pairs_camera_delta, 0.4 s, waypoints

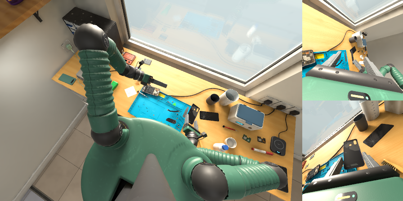R 293 138 855, 25 -56 79, 80 58 16, 72. L 71 -105 769, 88 28 38, 31 28 -91, 84. Camera 920, 0 -36 -93

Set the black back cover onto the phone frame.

R: position x=-12 y=-46 z=-7 rotation rx=+9.5 ry=-15.1 rz=+17.6 grip=-8 | L: position x=+46 y=+8 z=+31 rotation rx=-15.4 ry=-2.0 rz=-8.5
